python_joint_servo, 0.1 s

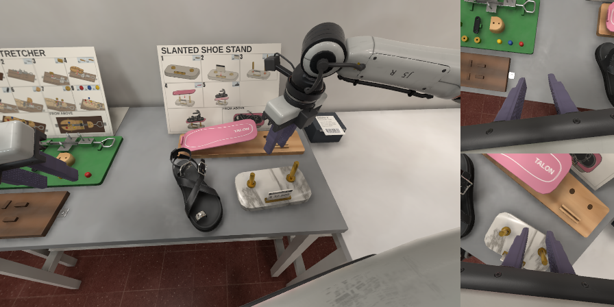R joints 91 60 -85 117 -95 87 43, 449 -251 127, 19 3 -98, 25 -97 2, 35. L joints 70 54 -51 125 71 -105 -120, 459 240 179, 38 0 -93, 0 -100 0, 45. Torso joints 385. Head -18 48. Camera 145 -24 492, 64 -21 -74, -31 -95 0
right.servo_j([1.595, 1.049, -1.492, 2.049, -1.659, 1.526, 0.743])
right.gripper.move(0.035)
left.servo_j([1.213, 0.941, -0.894, 2.176, 1.246, -1.829, -2.095])
left.gripper.move(0.045)
torso.move(0.385)
head.move(-0.316, 0.838)

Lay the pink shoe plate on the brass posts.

right.servo_j([1.582, 0.917, -1.486, 1.868, -1.634, 1.507, 0.450])
right.gripper.move(0.075)
left.servo_j([1.213, 0.942, -0.894, 2.175, 1.247, -1.828, -2.096])
